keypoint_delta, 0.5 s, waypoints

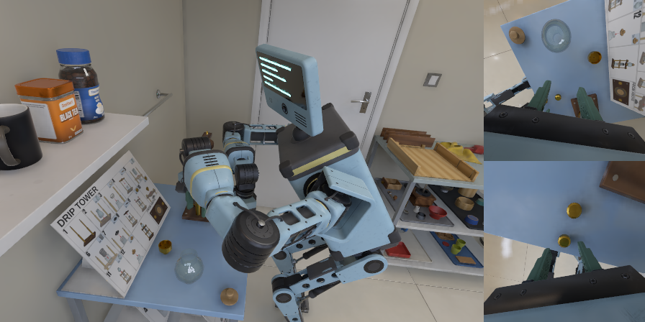R 51 689 787, 0 100 0, -42 0 91, 51. L -101 543 659, 0 100 0, -83 0 56, 51. Base. Camera 754, 4 48 88, 100 -7 0

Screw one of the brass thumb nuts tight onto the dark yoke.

R500547500501499500500499500 L500500500
